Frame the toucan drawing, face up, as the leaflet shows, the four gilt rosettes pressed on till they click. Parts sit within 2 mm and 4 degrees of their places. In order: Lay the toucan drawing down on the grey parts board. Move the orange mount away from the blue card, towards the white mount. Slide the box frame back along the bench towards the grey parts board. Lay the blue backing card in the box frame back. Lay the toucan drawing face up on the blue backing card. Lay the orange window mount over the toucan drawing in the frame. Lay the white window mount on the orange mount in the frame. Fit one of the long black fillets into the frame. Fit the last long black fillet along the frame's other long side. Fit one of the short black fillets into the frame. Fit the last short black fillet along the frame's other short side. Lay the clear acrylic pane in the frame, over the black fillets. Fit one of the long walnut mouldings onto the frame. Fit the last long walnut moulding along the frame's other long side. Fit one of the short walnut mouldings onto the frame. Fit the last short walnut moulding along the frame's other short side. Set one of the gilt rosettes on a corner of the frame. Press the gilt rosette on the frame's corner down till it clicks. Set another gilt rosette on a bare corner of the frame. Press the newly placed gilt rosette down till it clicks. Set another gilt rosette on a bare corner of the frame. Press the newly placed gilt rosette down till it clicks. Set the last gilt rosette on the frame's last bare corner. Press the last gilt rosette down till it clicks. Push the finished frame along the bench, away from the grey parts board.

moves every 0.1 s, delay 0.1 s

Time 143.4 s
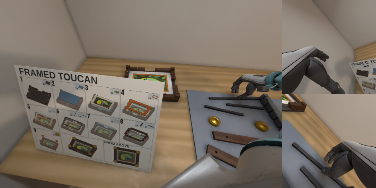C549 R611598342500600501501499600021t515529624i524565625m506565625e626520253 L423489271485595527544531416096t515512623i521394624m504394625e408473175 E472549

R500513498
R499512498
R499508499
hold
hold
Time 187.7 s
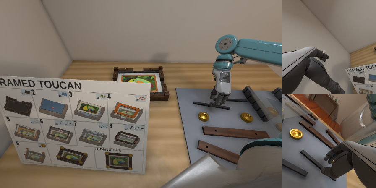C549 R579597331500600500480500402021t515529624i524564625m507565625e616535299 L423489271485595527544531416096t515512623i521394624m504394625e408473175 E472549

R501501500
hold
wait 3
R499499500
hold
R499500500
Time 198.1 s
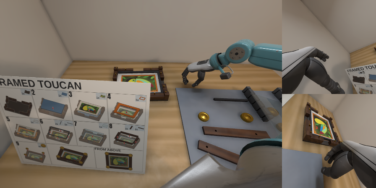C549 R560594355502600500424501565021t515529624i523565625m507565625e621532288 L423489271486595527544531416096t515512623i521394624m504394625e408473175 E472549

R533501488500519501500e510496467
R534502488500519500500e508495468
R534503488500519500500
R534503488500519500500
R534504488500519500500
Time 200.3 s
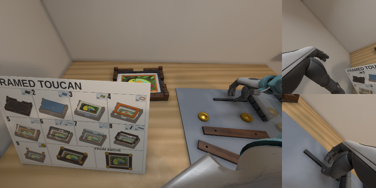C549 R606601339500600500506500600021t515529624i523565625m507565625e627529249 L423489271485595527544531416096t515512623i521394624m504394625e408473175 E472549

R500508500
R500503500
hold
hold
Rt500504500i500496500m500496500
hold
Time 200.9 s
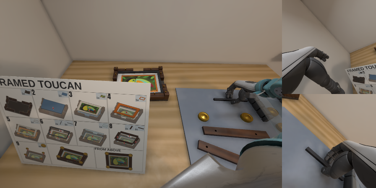C549 R606604339500600500506500600020t515529624i524564625m507564625e627531250 L423489271485595527544531416096t515512623i521394624m504394625e408473175 E472549

Ri500496500m500496500
Rt500503500i500496500m500496500
Rt500503500i500496500m500496500
Ri500496500m500496500
Rt499503500i500495500m500495500
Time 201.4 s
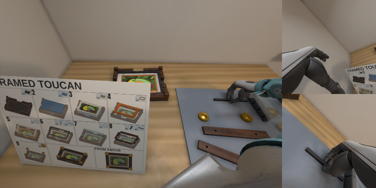C549 R606604339500600500506500600009t516534624i524558625m507558625e627531250 L423489271485595527544531416096t515512623i521394624m504394625e408473175 E472549

Rt499499500i500495500m500495500
Rt500502499i500499499m500499499
Rt501508497i499498498m499498498
Rt502514496i499497498m499497498
Rm499496498
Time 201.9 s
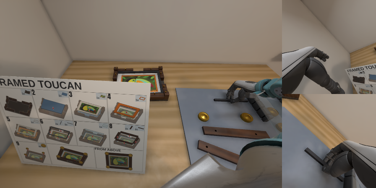C549 R606604339500600500506500600007t515535624i524556625m506556625e627531250 L423489271485595527544531416096t515512623i521394624m504394625e408473175 E472549

R499497500500499500500t501511497
R497493501i499493498m500494497
R490488502501496500500
R480483504501493500500
R468482506501489500500
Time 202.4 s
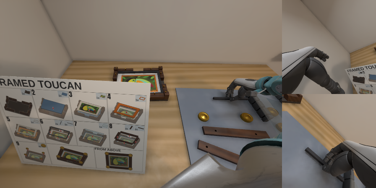C549 R603600340500600501501499600005t516536624i524556625m506556625e627530250 L423489271485595527544531416096t515512623i521394624m504394625e408473175 E472549

R456485509501485499500e501501520
R449488511501483499500e501504527
R447490511501482499500e499504534
R446490510501481499500e499503535
R446489510501481499500e496504539
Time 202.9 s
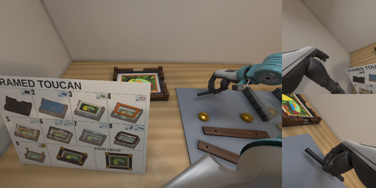C549 R579593345502600503473498596005t516536624i524556625m506556625e627530261 L423489271485595527544531416096t515512623i521394624m504394625e408473175 E472549

R446489511501481499500
R446490511501481499500
R446490511501482499500
R446490511502482499500
R446491511502481499500
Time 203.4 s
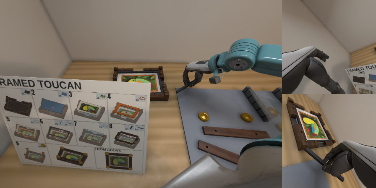C549 R550588350503600505442497581005t516536624i524556625m506556625e623532284 L423489271485595527544531416096t515512623i521394624m504394625e408473175 E472549

R446493511501481499500
R445495511501482500500
R445497511501482500500
R446500510502481499500e463502540
R446500510502481499500e460500537
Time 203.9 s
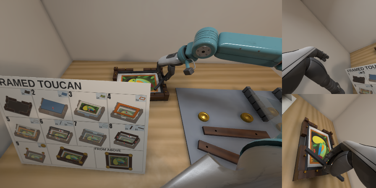C549 R521585356502600508418497557005t516536624i524556625m506556625e608535308 L423489271485595527544531416096t515512623i521394624m504394625e409473175 E472549

R445499511502482499500e458500534
R445500511501482499500
R445500511501482499500
R446500511502481500500
R447500510502482500500
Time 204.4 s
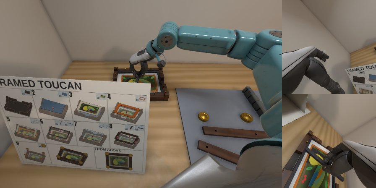C549 R492585362502599511403499526005t516536624i524556625m506556625e585536326 L423489271485595527544531416096t515512623i521394624m504394625e408473175 E472549

R448501510502482499500
R455504509502485499500
R467508507501489500500
R479509504501493500500
R488507503501496500500
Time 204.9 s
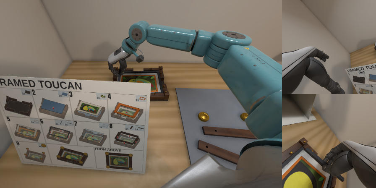C549 R469587366500599513400500499005t516536624i524556625m506556625e559539333 L423489271485595527544531416096t515512623i521394624m504394625e409473175 E472549

R494503501
hold
R500500500
hold
hold
R500509500e499501500
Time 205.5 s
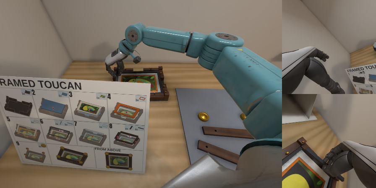C549 R467589367500599514400500497005t516536624i524556625m506556625e555540333 L423489271485595527544531416096t515512623i521394624m504394625e408473175 E472549

R499518500499500499500e496504500
R499521500
R499518499499501499500m500495498
R500512497
R501507495499500500500
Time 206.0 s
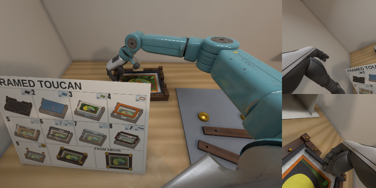C549 R466597367501599512400501498005t516536624i524556625m507556625e554543333 L423489271485595527544531416096t515512623i521394624m504394625e408473175 E472549

R501506497497500500500
R500507500494500500500
R499507501492500500500
R499506501492500500500
R498504501495500500500
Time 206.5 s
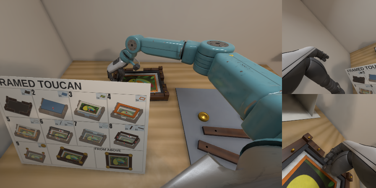C549 R466601366501600502400501498005t515536624i524556625m507557625e551546333 L423489271485595527544531416096t515512623i521394624m504394625e408473175 E472549

R496501501
R495500501
R495500501
hold
hold
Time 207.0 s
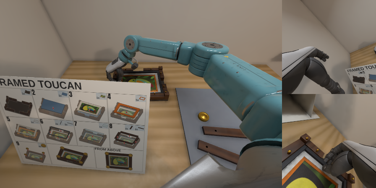C549 R464601366501600500400501498005t516535624i524556625m507556625e549546333 L423489271485595527544531416096t515512623i521394624m504394625e408473175 E472549

hold
Rt501509497i499496498m499497498
Rt500503499i500499499m500499499
Rt500499500i500501500m500501500
Rt500499500i500502500m500502500
Rt500498500i500502500m500502500
Rt500498500i500503500m500503500
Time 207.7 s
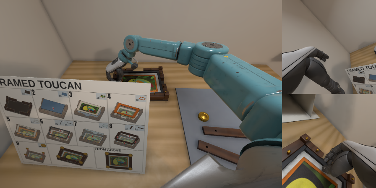C549 R464601366501600500400501498008t516533624i524557625m507557625e549546333 L423489271485595527544531416096t515512623i521394624m504394625e408473175 E472549

Rt500495500i500507501m500507501
Rt500491500i500510501m500510501
Rt500493500
Rt500497500i500505500
hold
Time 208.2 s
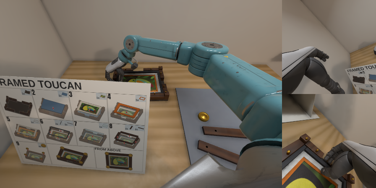C549 R464601366501600500400501498027t515525624i524567626m507567626e549546333 L423489271485595527544531416096t515512623i521394624m504394625e408473175 E472549

hold
R500499500
R500495500
R500489500
R500480500
R500474500
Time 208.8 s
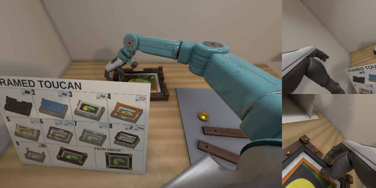C549 R464599366501600500400501498028t515525624i524568626m507568626e549545333 L423489271485595527544531416096t515512623i521394624m504394625e408473175 E472549

R500476500
R500482500
R500490500
hold
hold
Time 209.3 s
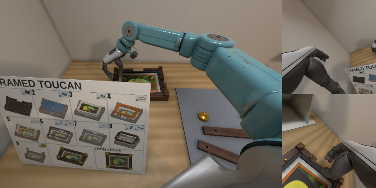C549 R464588366501600500400501498028t515525624i524568626m507568626e549541333 L423489271485595527544531416096t515512623i521394624m504394625e408473175 E472549

B499499499
B494495493
B485487482
B474477470
R503499500500500500500 B465470459
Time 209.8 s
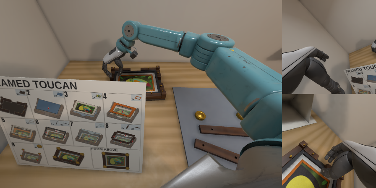C549 R465589366501600500400501498028t515525624i524568626m507568626e550541333 L423489271486595527544531416096t515512623i521394624m504394625e409473175 E472549

B458465452
B455462448
B454462447
B457464450
B462468456
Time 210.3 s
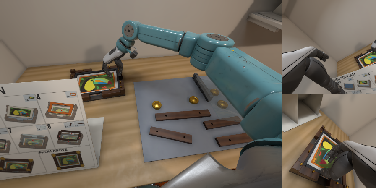C549 R464589366501600500400501498028t515525624i524568626m507568626e554541331 L423489271485595527544531416096t515512623i521394624m504394625e410473176 E472549

B470475465
B480483476
B492492489
hold
hold
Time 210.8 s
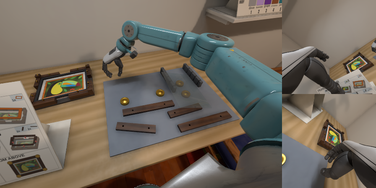C549 R464588366501600500400501498028t515525624i524568626m507568626e548541334 L423489271485595527544531416096t515512623i521394624m504394625e408473175 E472549

hold
hold
hold
hold
hold
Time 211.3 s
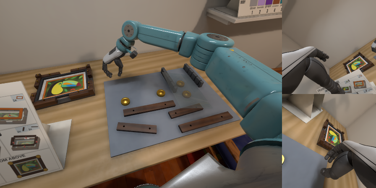C549 R464588366501600500400501498028t515525624i524568626m507568626e549541333 L423489271485595527544531416096t515512623i521394624m504394625e408473175 E472549

hold
R508500498500499498500
R517499495500499496500
R530498491501498493500
R540497488501496490500
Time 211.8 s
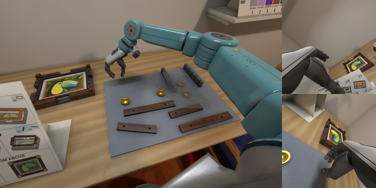C549 R471588364507600501400507496028t515525624i524568626m507568626e554540333 L423489271485595527544531416096t515512623i521394624m504394625e408473175 E472549

R546497487501496488500
R547498486501496488500
R548498486501496488500
R548497486501496488500e529489494
R548497486501496488500e530489492
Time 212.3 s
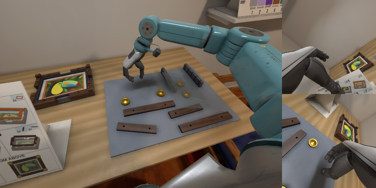C549 R494587358525597505404526490028t515525624i524568626m507568626e568537332 L423489271486595527544531416096t515512623i521394624m504394625e408473175 E472549

R548498486501495487500
R548498486500495487500
R547498486500496488500
R542498487501497489500
R535498490501497491500
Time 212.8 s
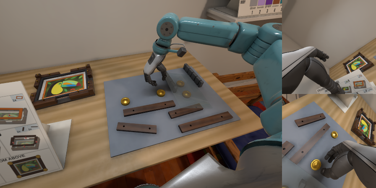C549 R520585350544589509412545484028t515525624i524568626m507568626e583533327 L423489271486595527544531416096t515512623i521394624m504394625e408473175 E472549

R524499493500498493500
R514500496
R506500498500500498500
hold
hold
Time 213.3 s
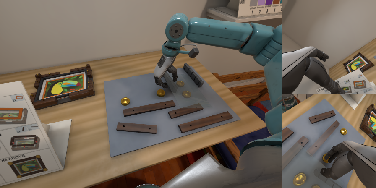C549 R529585348552585512417553482028t515525624i524568626m507568626e590532324 L423489271485595527544531416096t515512623i521394624m504394625e408473175 E472549

R500500500
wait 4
R499500500
hold
hold
hold
R502506501
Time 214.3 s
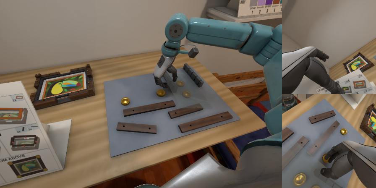C549 R529585348552585511417553482028t515525624i524568626m507568626e589532324 L423489271485595527544531416096t515512623i521394624m504394625e408473175 E472549

R503512501500499500500
R504515501
R504515501
R505513501
R505511501
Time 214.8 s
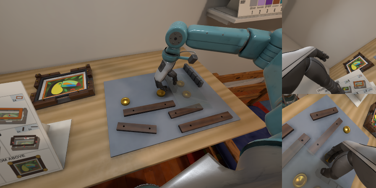C549 R531591348552585512417553481028t515525624i524568626m507568626e591534323 L423489271485595527544531416096t515512623i521394624m504394625e408473175 E472549

R507507501
R509504502
R509503502
R508502502
R506499501
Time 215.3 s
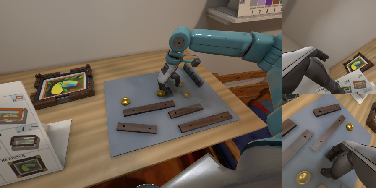C549 R535594349552585512417553481028t515525624i524568626m507568626e593536321 L423489271485595527544531416096t515512623i521394624m504394625e408473175 E472549

R504494501499500501500
R504489501499500503500
R506485502499500504500e507493495
R510480502499500505500e512492491
R513476503498500507500
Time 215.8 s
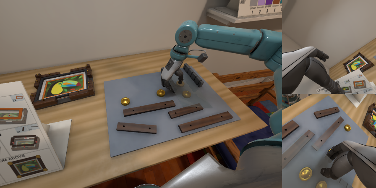C549 R538589350548587511415549481028t515525624i524569626m507568626e596534319 L423489271485595527544531416096t515512623i521394624m504394625e408473175 E472549

R517473504498500508500
R521472505498500508500
R524473506498500509500i499499499
R526476506498500509500
R528479507498500509500
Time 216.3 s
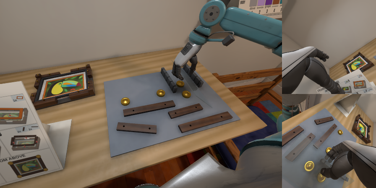C549 R549575352532594507408533479028t515525624i524568625m507569626e607532310 L423489271485595527544531416096t515512623i521394624m504394625e408473175 E472549

R530481507498500508500
R530485507498500508500
R529488506498500507500
R528491506498500507500i501500501
R526493506498500507500
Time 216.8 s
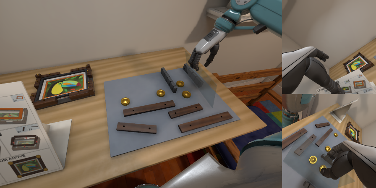C549 R564567356517598504404518478028t515525624i523568625m507569626e612532304 L423489271485595527544531416096t515512623i521394624m504394625e408473175 E472549

R523496506498500506500
R518498505499500504500
R511499502499500502500
hold
hold
